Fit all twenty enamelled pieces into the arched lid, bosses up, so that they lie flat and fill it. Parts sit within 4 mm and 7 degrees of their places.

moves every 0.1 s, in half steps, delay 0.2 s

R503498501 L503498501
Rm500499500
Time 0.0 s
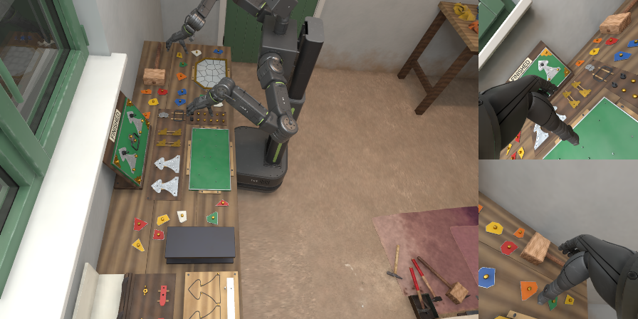C554 R445762608500600500400500510081t513490603i518589604m503590605r489590602l476588586e502701673 L483756497500600500600500490081t513510603i518411604m503410605r489410602l476412586e571741470

Ri498500500m500484499r500491501l500498501
Ri496500500m500463488r500464495l502480506
R502500503i496500500m501452468r502446473l505455497 L502498503
Ri497500500m502463463r502455456l506448474
Rm502482471l504465460
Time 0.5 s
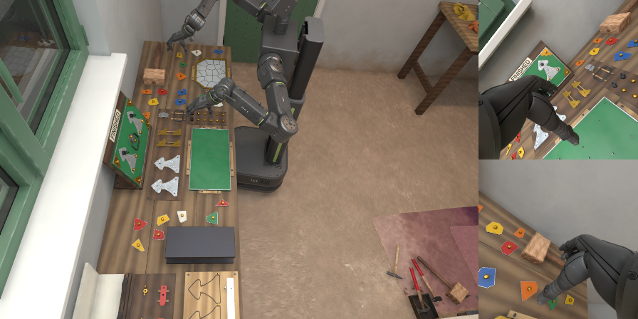C554 R445762608500600500400500510065t513490603i514589604m504546586r490545589l479556590e502701673 L483756497500600500600500490081t513510603i518411604m503410605r489410602l476412586e571741470

Rm501495487
Rm500498494l500499486
Rm500500496r500500495l500501495
R501502506500498500500t500506501i500495501
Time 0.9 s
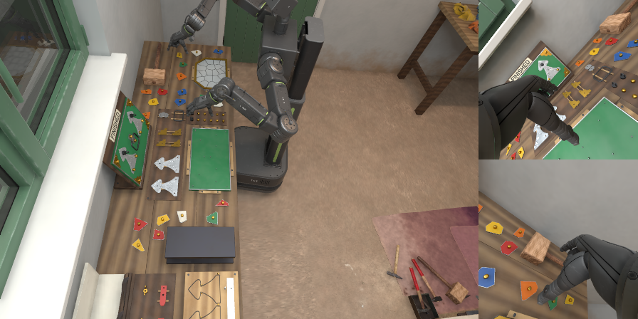C554 R445762608500600500400500510060t513489603i513589604m505536565r491533559l482533552e502701673 L483756497500600500600500490081t513510603i518411604m503410605r489410602l476412586e571741470

R500506516498492501500t500511501i500489501
R499512526498488501500t500512501i500488501
R499518533498484501500t500513500i500487500
R498526546500476500500t500512500i500487500
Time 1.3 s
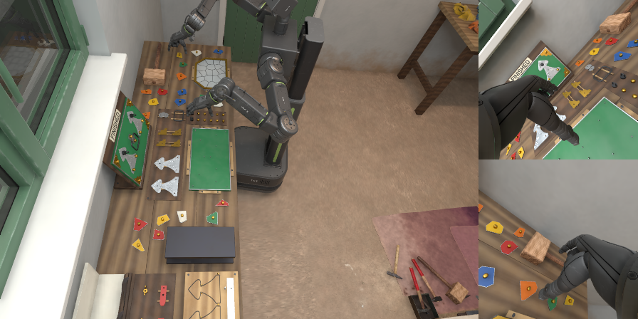C554 R444763610500600500400500506044t513500605i513577605m505537562r491533555l482533550e502702675 L483756497500600500600500490081t513510603i518411604m503410605r489410602l476412586e571741470

R496538563500466500500t500513500i500487500
R493550581500456500500t500513500i500488500
R490562600500446500500t500511500i500488500e537546595
R489570612500442500500t500508500i500495500e544550595
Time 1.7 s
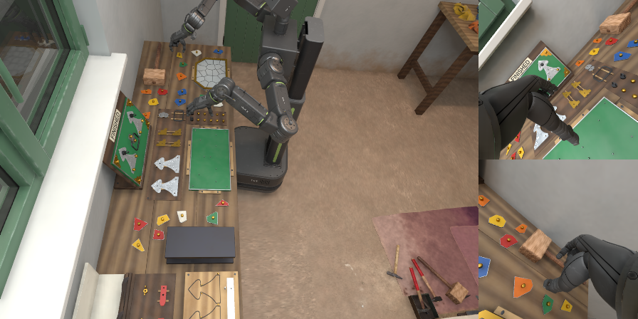C554 R444768618500600500400500491024t513513605i513564605m505537562r491533555l482533550e505707685 L483756497500600500600500490081t513510603i518411604m503410605r489410602l476412586e571741470

R490572618501438502500t500504500i500496500e548552590
R489574621499436503500t500503500i500497500
R488574622499434503500t500500499i500499500
R488574619498436501500t501512497i501487497m500500499r500501499l501500499
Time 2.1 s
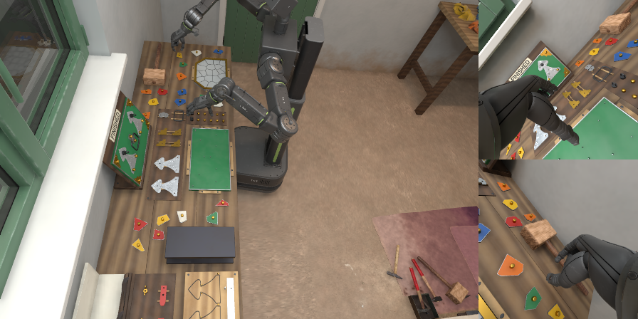C554 R442779635501600500409501460013t513521605i513557605m505537562r491533555l482533550e512715699 L483756497500600500600500490081t513510603i518411604m503410605r489410602l476412586e571741470

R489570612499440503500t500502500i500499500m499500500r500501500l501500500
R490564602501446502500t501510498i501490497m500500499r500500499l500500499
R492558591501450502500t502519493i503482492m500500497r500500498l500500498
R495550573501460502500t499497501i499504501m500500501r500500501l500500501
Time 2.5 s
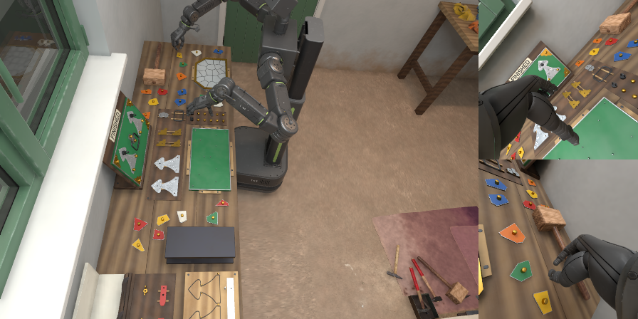C554 R440791654501600500428500430002t514528603i514549604m505537562r491534555l482533549e517726707 L483756497500600500600500490081t513510603i518411604m503410605r489410602l476412586e571741470

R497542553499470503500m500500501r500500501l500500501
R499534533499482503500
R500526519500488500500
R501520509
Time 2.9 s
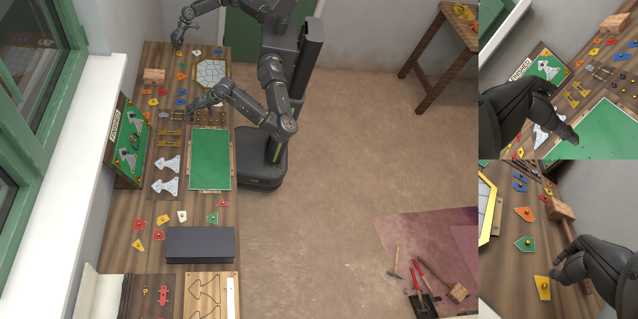C554 R439798663500600499440499420008t512525604i513554605m505537562r492534555l482533550e518735708 L483756497500600500600500490081t513510603i518411604m503410605r489410602l476412586e571741470

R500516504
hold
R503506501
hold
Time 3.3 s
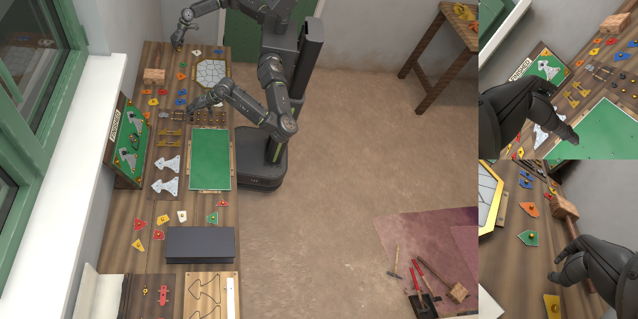C554 R439801663500600500442500419009t512524605i513554605m505537562r492534555l482533550e518737707 L483756497500600500600500490081t513510603i518411604m503410605r489410602l476412586e571741470

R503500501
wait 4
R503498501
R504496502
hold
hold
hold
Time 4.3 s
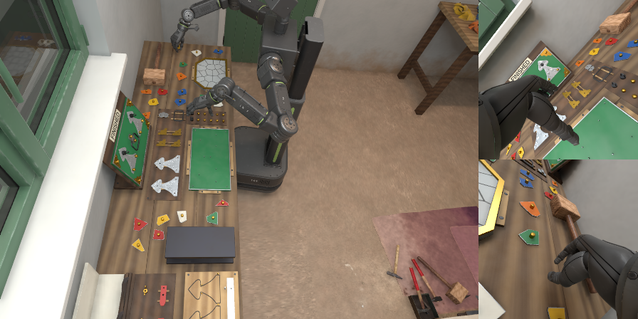C554 R439801663500600500442500419009t512524605i513554605m505537562r492534555l482533550e518737708 L483756497500600500600500490081t513510603i518411604m503410605r489410602l476412586e571741470

hold
R501492502
R500486507
R494478532e501486502
R488476561e502492503
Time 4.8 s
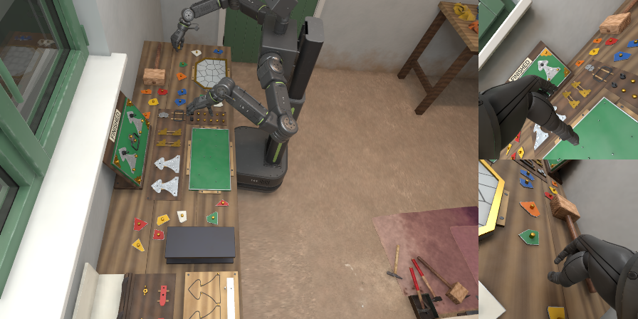C554 R439800664500600500442500419009t512524605i513554605m505537562r492534555l482533550e518737708 L483756497500600500600500490081t513510603i518411604m503410605r489410602l476412586e571741470

R478482595e500500500
R475496613
R477522601
R485544575
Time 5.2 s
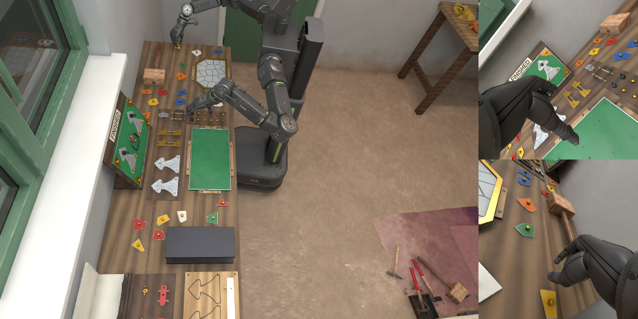C554 R436797675500600500442500419009t512524605i513554605m505537562r492534555l482533550e518736708 L483756497500600500600500490081t513510603i518411604m503410605r489410602l476412586e571741470

R493556542
R497552518
R501536506
R501520502
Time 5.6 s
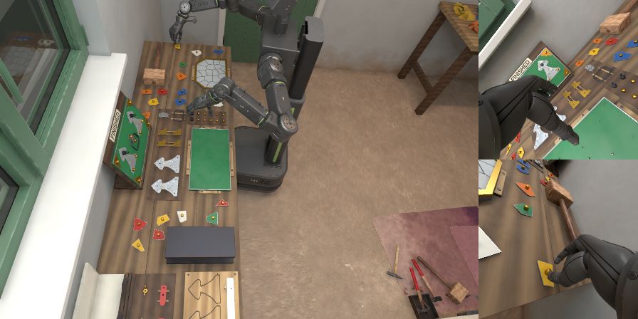C554 R434804685501600499442500418009t512524605i513554605m505537562r492534555l482533550e516741706 L483756497500600500600500490081t513510603i518411604m503410605r489410602l476412586e571741470

hold
hold
hold
hold
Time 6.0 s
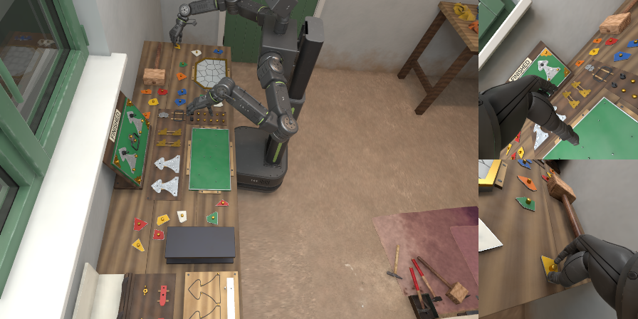C554 R434807685500600500442500419009t512524605i513554605m505537562r492534555l482533550e516743705 L483756497500600500600500490081t513510603i518411604m503410605r489410602l476412586e571741470

Rt500506500i500495500
hold
R502498499i500495500
Rt500505500i500495500
Rt500501500i500498500
Rt501505498i501494498m500500499r500500499l501500499
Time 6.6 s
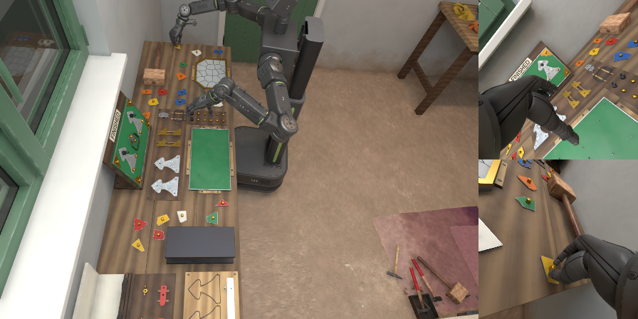C554 R434807685500600500442500419002t512528605i513550606m505537562r492534555l482533550e516743705 L483756497500600500600500490081t513510603i518411604m503410605r489410602l476412586e571741470

Rt501508497i501492497m500500497r500500497l501500498
Ri501493497
R503490501t501510498i501492498m500500497l500500498
R504472500m500500497r500500498l500500498
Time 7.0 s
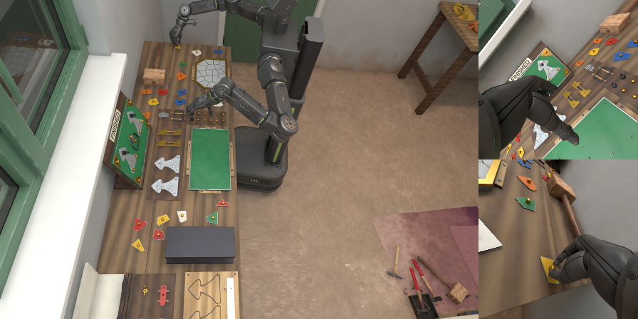C554 R434807685500600500442500419001t513529604i513548605m505537560r492534553l482533548e516743705 L483756497500600500600500490081t513510603i518411604m503410605r489410602l476412586e571741470

R515452491501498502500t501509498r500500498
R537438475500492500500
R570442450500486500500m500500497r500500498l500500498e551456549
R608460423500476500500e564462555
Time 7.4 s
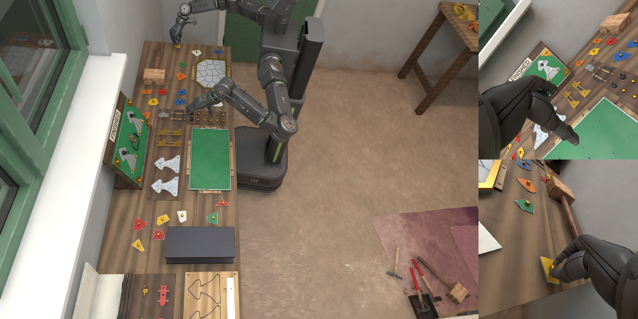C554 R435802684500600500443500418000t513530605i513549606m505537557r492533551l482533546e518740708 L483756497500600500600500490081t513510603i518411604m503410605r489410602l476412586e571741470

R639480401500470500500e578468558
R660492386497466499500e576476552
R671498377497464499500r500501499l500501499
R675500372498462497500
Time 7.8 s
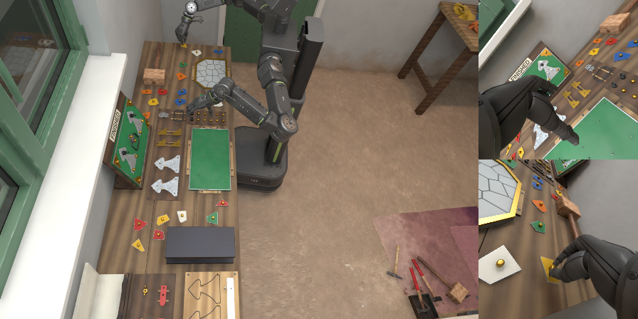C554 R450797673499600501452501412000t513530605i513549606m505537555r492533550l482533545e529734716 L483756497500600500600500490081t513510603i518411604m503410605r489410602l476412586e571741470

R677500371499462498500
R677500371499462498500
R669498378499464498500i502491497r500501499e513500506
R657500388498466497500e497500499
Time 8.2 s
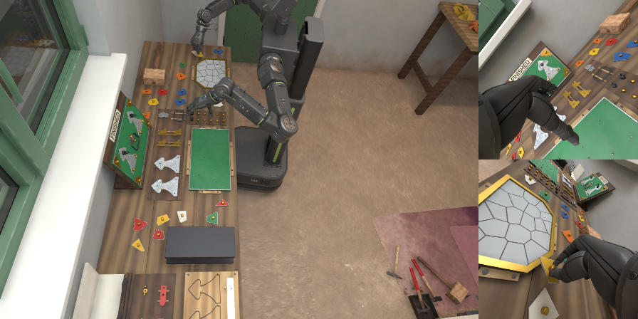C554 R479797651499600501473501404000t513530605i513549606m505537555r492534549l482534544e537733720 L483756497500600500600500490081t513510603i518411604m503410605r489410602l476412586e571741470

R628506410496472498500e486500492
R591518438496480498500e482506490
R554524462e482508490
R527526483499494498500e489514493
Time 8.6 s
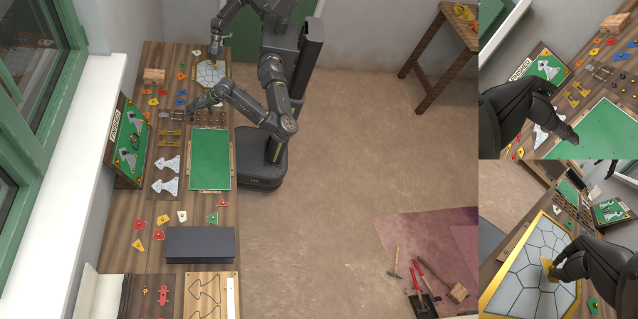C554 R500798635499600500488500401000t513530605i514549606m505537555r492535548l482534544e536733720 L483756497500600500600500490081t513510603i518411604m503410605r489410602l476412586e571741470

R512522493e492514495
Re496510498
hold
hold
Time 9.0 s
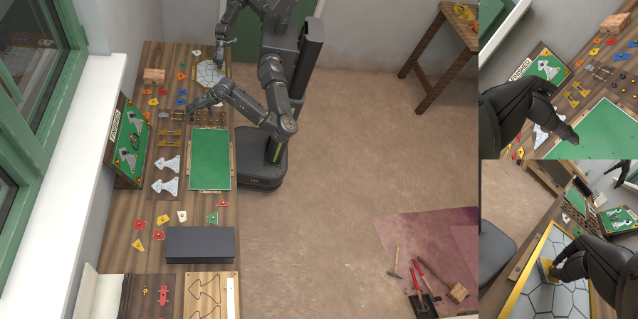C554 R503801633500600500491500400000t513530605i514549606m505537555r492535548l482534544e535735719 L483756497500600500600500490081t513510603i518411604m503410605r489410602l476412586e571741470

hold
R500500500497506499500
R500500500493512500500
R500502500
R503504501496508500500
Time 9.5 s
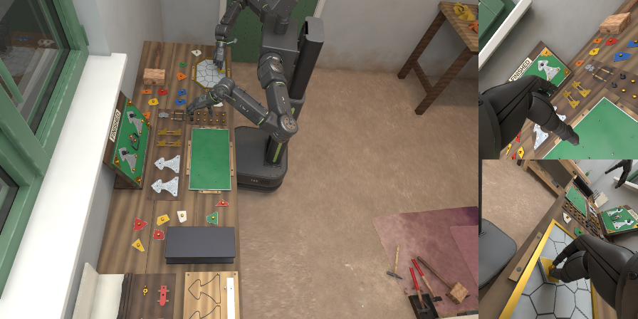C554 R503802633500600499488499401000t513530605i514549606m505537555r492535548l482534544e535735719 L483756497500600500600500490081t513510603i518411604m503410605r489410602l476412586e571741470

R503506501
R503508501
R503508501
R503506501
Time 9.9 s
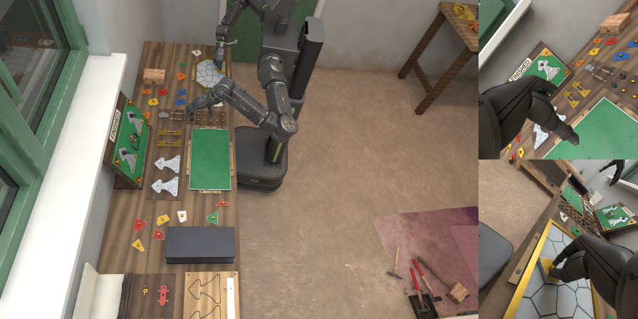C554 R503803633500600497485497401000t513530605i514549606m505537555r492535548l482534544e536736720 L483756497500600500600500490081t513510603i518411604m503410605r489410602l476412586e571741470

hold
hold
hold
R501500502t501506498i500494498
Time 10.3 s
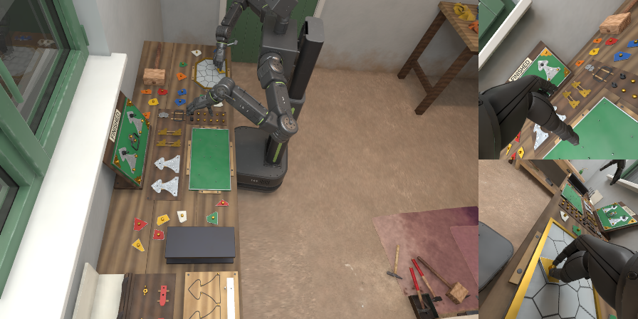C554 R503803633500600497485497401000t513530605i514549606m505537555r492535548l482534544e536737720 L483756497500600500600500490081t513510603i518411604m503410605r489410602l476412586e571741470

R501502502t501502499i500498499
Rt500499500i500501500
Rt500499500
Rt500498500i500502500
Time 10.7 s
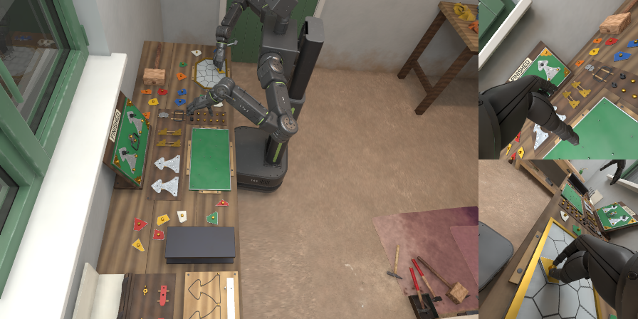C554 R503804633500600497485497401002t513529605i514550606m505537555r492535548l482534544e536737720 L483756497500600500600500490081t513510603i518411604m503410605r489410602l476412586e571741470

R503496501t500498500i500502500
R503486501t500495500i500506500m500500501r500500501l500500501
R499474505503500501500i499505500m500500504r500498502l500500502
R481462523r500499505l500499503
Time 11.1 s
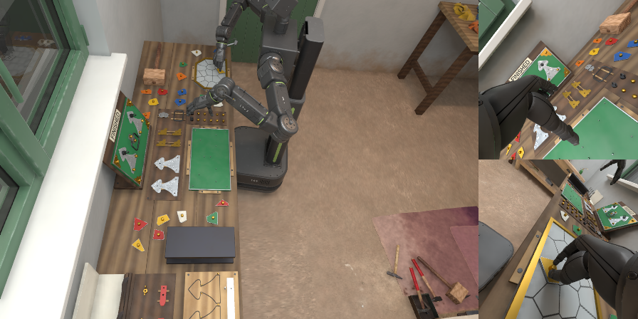C554 R503803633500600497485497401006t513526605i514552606m505537555r492535548l482534544e536737720 L483756497500600500600500490081t513510603i518411604m503410605r489410602l476412586e571741470

R458460547504502500500i499501499m500500504l500500503
R422468583504502500500m500501503
R392480615m500500502r500500503l500500501
R368490641503502501500m500500502r500500502l501499503e508490505
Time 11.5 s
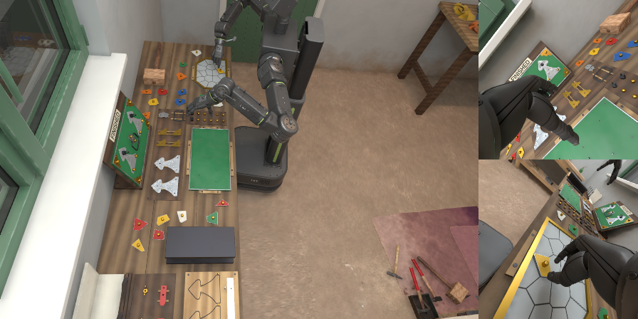C554 R498798638500600499484499401010t513523605i513556605m505537559r492534553l481534547e539734721 L483756497500600500600500490081t513510603i518411604m503410605r489410602l476412586e571741470

R359496653501504502500i500499500r500500502
R363498649m500500502
R378504635
R410522599501502502500
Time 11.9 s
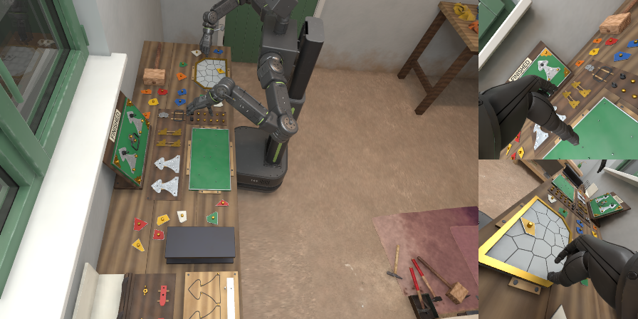C554 R477797660501600500483500401010t513523605i513555605m505537561r492534555l482533550e539733721 L483756497500600500600500490081t513510603i518411604m503410605r489410602l476412586e571741470

R442544566
R471556534
R489556516
R497538507
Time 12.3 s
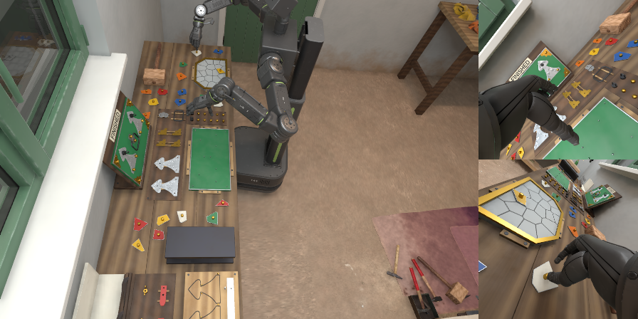C554 R465802673500600499482499402010t513523605i513555605m505537562r492534555l482533550e534737719 L483756497500600500600500490081t513510603i518411604m503410605r489410602l476412586e571741470

hold
hold
R502502499
hold
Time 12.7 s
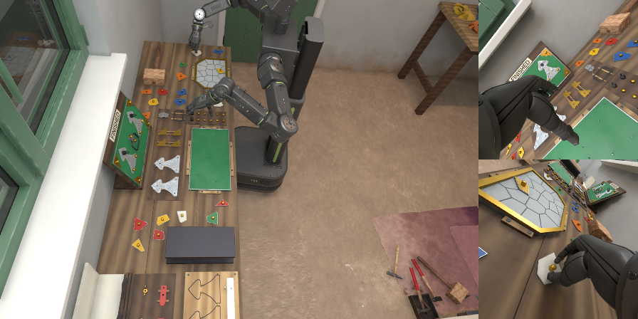C554 R464807674500600500482500402010t513523605i513555605m505537562r492534555l482533550e533739718 L483756497500600500600500490081t513510603i518411604m503410605r489410602l476412586e571741470

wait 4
R503500498
hold
hold
R502498499
hold
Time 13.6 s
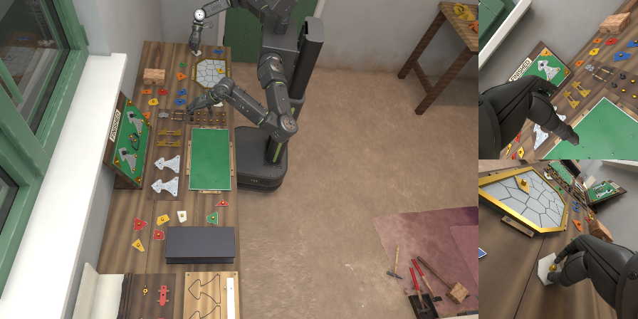C554 R465807674500600500482500402010t513523605i513555605m505537562r492534555l482533550e533739718 L483756497500600500600500490081t513510603i518411604m503410605r489410602l476412586e571741470

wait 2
Rt500504499i500498500
Rt500507499i500496500
R502500499
Rt500504500i500496500
Rt500503500i500496500
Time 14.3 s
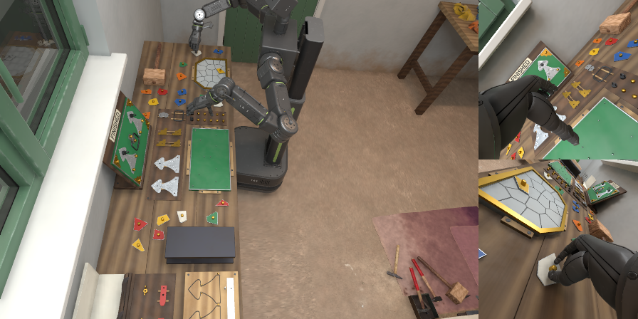C554 R465807674500600500482500402004t513528604i513552605m505537562r492534555l482533550e533739718 L483756497500600500600500490081t513510603i518411604m503410605r489410602l476412586e571741470

Rt500503500i500496500
Rt500502499i500497499
Rt501506498i501493498m500500497r500500498l500500498
R503496501i501494497
R503482501t501508498i501493498r500500497
R504462495500498500500m500500497l501500498e505480504
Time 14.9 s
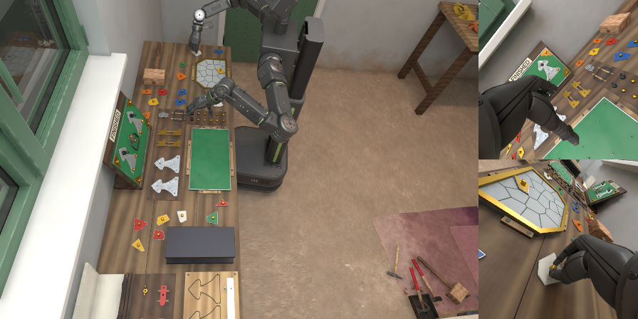C554 R465807673500600500482500402001t513530604i513549605m505537560r492534554l482533549e532739718 L483756497500600500600500490081t513510603i518411604m503410605r489410602l476412586e571741470

R512444477500492500500r500500498e502472503
R521438450500484500500m500500497r500500498l500500498
R536450410500470500500
R551470376500458500500m500500497r500500498l500500498
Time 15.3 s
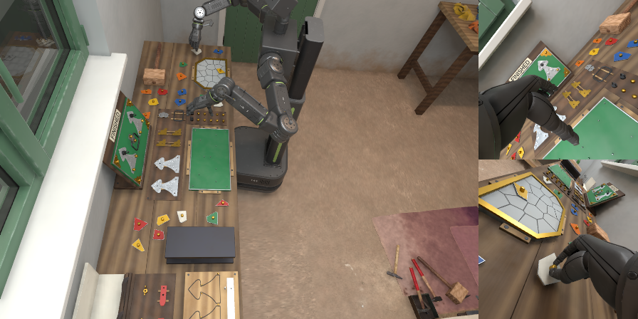C554 R466800671500600500485500401001t513530604i513550605m505537558r492534552l483533547e533735718 L483756497500600500600500490081t513510603i518411604m503410605r489410602l476412586e571741470

R563486349500448500500e447498467
R568496335499444498500e434496456
R571498328497442499500m500500499r500501498l500501499e419500439
R573500327497440499500e410502426
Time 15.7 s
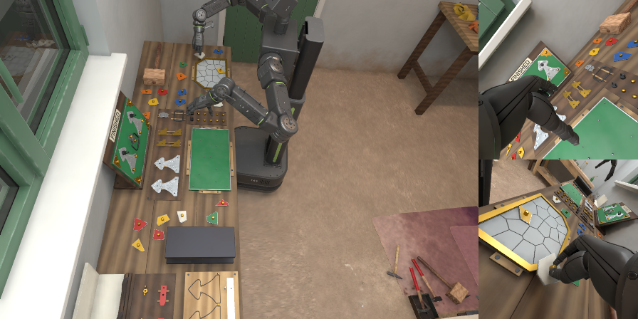C554 R475797646500600501513501401001t513530604i513550605m506537555r492534550l482533545e526734715 L483756497500600500600500490081t513510603i518411604m503410605r489410602l476412586e571741470

R573498327498440501500e407504412
R573500327500440500500e402508393
R568500339500444500500e409506389
R561502358499450498500
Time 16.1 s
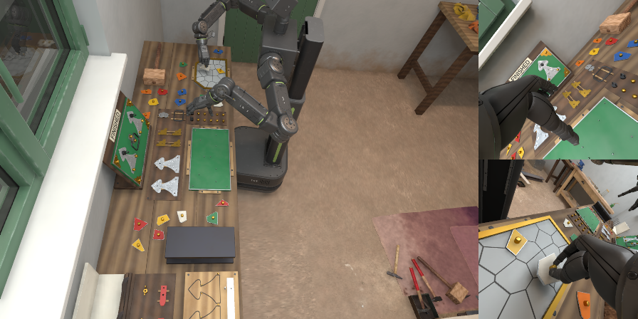C554 R484797623500600501540501408001t513530604i513550605m506537554r492535548l482534544e512734702 L483756497500600500600500490081t513510603i518411604m503410605r489410602l476412586e571741470

R544512396497464499500
R529520433497476499500
R517526466
R510524485
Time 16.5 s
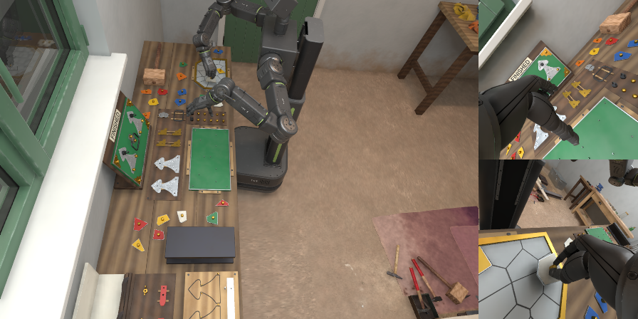C554 R491798604500600501560500420001t513530604i513550605m506537554r492535548l482534544e502736687 L483756497500600500600500490081t513510603i518411604m503410605r489410602l476412586e571742470

R504516495
hold
hold
hold
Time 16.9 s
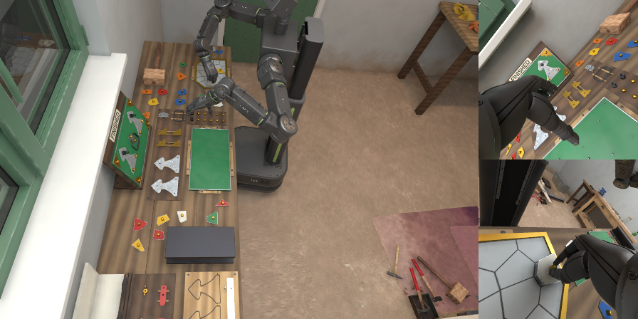C554 R492801602500600500562500421001t513530604i513550605m506537554r492535548l482534544e501739685 L483756497500600500600500490081t513510603i518411604m503410605r489410602l476412586e571742470

R502500503
hold
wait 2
R501500502505496501500
R500500504511494503500
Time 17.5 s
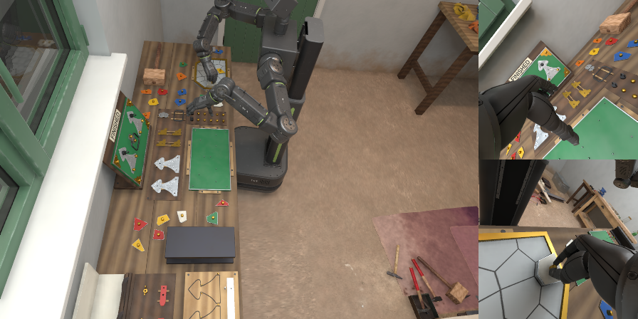C554 R492802602500600500562500421001t513530604i513550605m506537554r492535548l482534544e501739685 L483756497500600500600500490081t513510603i518411604m503410605r489410602l476412586e571742470

R500502504511494503500
R502502503507496500500
R503506501
R503508501
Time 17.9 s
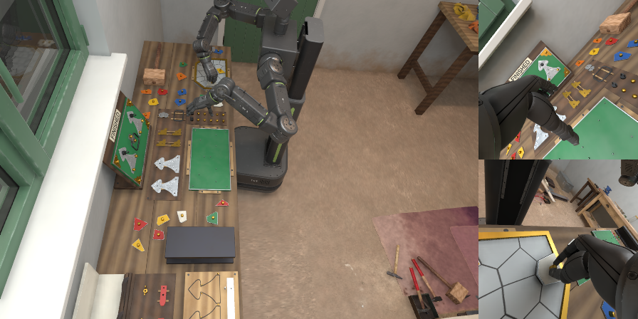C554 R492802602499600505564504423001t513530604i513550605m506537554r492535548l482534544e500738683 L483756497500600500600500490081t513510603i518411604m503410605r489410602l476412586e571742470

R503508501
R502506499
hold
hold
